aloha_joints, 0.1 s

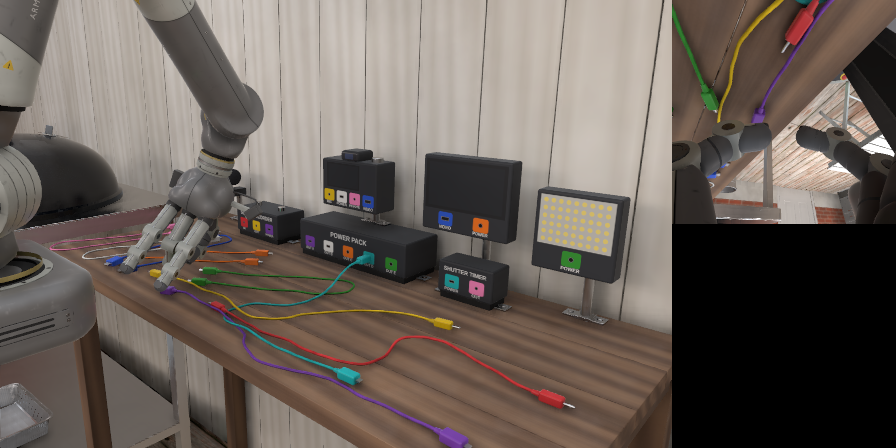R joints 41 14 42 133 -8 60 130, 367 58 76, -25 26 -93, -86 -50 9, 22, tips 0 -24 158, 30 123 159, 0 21 160, -30 125 157. Torso joints 718. Base. Camera -116 -783 392, 70 67 -25, 69 -72 0
[0.716, 0.245, 0.726, 2.318, -0.143, 1.050, 2.264, 0.14, 0.000, -0.024, 0.158, 0.030, 0.123, 0.159, 0.000, 0.021, 0.160, -0.030, 0.125, 0.157, 0.718, 0.000, 0.000, 0.000]

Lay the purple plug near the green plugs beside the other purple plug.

[0.646, 0.245, 0.720, 2.375, 0.024, 0.882, 2.496, 0.14, 0.000, -0.023, 0.158, 0.030, 0.126, 0.155, 0.000, 0.021, 0.160, -0.030, 0.124, 0.158, 0.718, 0.000, 0.000, 0.000]
